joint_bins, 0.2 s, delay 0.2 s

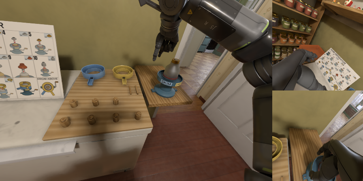R joints 145 41 -97 85 -101 104 -93, 601 -283 191, 9 8 -99, 65 -76 -1, 34, tips 15 13 124, 14 80 126, 6 44 73, -10 40 65, -21 39 58. L joints 68 129 30 109 114 -94 112, 258 345 423, 82 -35 -46, -40 -92 -1, 96, tips 15 12 123, 21 -106 124, 4 -106 125, -13 -107 122, -28 -104 102. Torso joints 108. Base. Head -20 24. Camera 229 -31 331, 70 -31 -64, -33 -94 10

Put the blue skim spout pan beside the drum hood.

117 115 132 121 123 109 136 92 128 128 128 128 128 128 128 128 128 128 128 128 128 128 128 128 128 128 128 128 128 128 255 128 128 128 128 128 128 128 128 128 128 128 128 128 128 128 128 128 128 128 128 128
